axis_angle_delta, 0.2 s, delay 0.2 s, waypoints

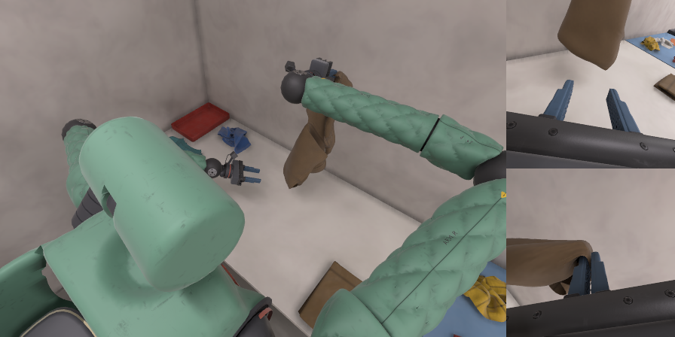R 810 128 686, 98 -1 -21, 21 0 98, 4. L 657 306 193, 66 -68 -31, -72 -70 0, 49. Base. Camera 19 -218 1124, 52 45 -73, 65 -76 0

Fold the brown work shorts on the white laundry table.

right position: 0.0 0.0 0.0; rotation: 0.98 -0.17 0.08 0.4; gripper: 0.0
left position: 0.0 -0.3 0.0; rotation: -0.15 -0.43 0.89 1.0
base: 0.0 0.0 0.0
